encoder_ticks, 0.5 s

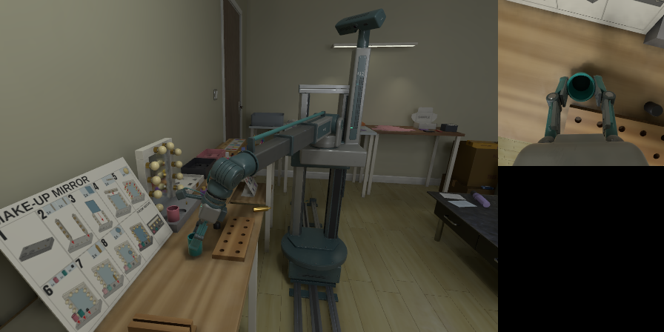R joints 22 88 245 247 -21 -74 56, 954 -453 51, 10 -42 -90, -96 -26 2, 40. Torso joints 573. Base. Camera 1605 -189 492, -94 -15 -29, -16 99 1
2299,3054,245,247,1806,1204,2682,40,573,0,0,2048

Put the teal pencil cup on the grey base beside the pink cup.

2336,3079,216,218,1803,1165,2719,36,573,0,0,2048
